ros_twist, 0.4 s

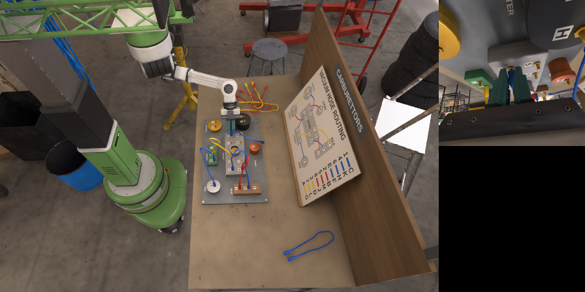R 586 31 74, 0 -58 -82, 100 0 0, 13. Base. Camera 591 -745 1125, -5 55 -84, 100 0 -7

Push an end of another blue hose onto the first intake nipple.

twist: {linear: {x: 0.002, y: -0.008, z: 0.002}, angular: {x: 0.00, y: 0.00, z: 0.00}}
gripper: {position: 0.010}
cmd_vel: {linear: {x: 0.000, y: 0.000}, angular: {z: 0.000}}
